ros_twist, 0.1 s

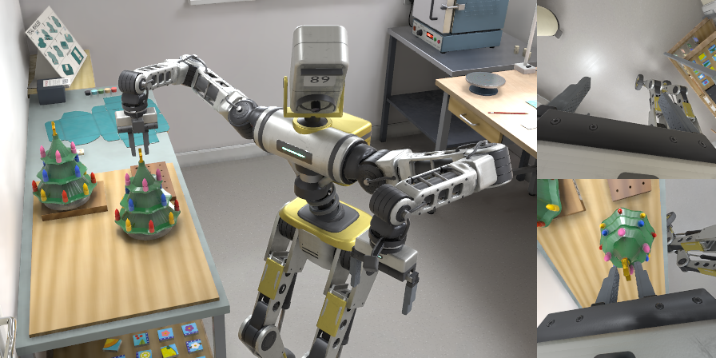R 277 -436 1077, 0 0 -100, -86 52 0, 26. L 359 435 1106, 0 0 -100, 0 -100 0, 110. Base. Camera 1221 917 1942, -64 -58 -51, -67 74 0

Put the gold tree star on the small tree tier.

right_twist: {linear: {x: -0.057, y: -0.039, z: 0.157}, angular: {x: 0.00, y: 0.00, z: 0.00}}
right_gripper: {position: 0.060}
left_twist: {linear: {x: 0.000, y: 0.000, z: 0.000}, angular: {x: 0.00, y: 0.00, z: 0.00}}
left_gripper: {position: 0.110}
cmd_vel: {linear: {x: 0.000, y: 0.000}, angular: {z: 0.00}}
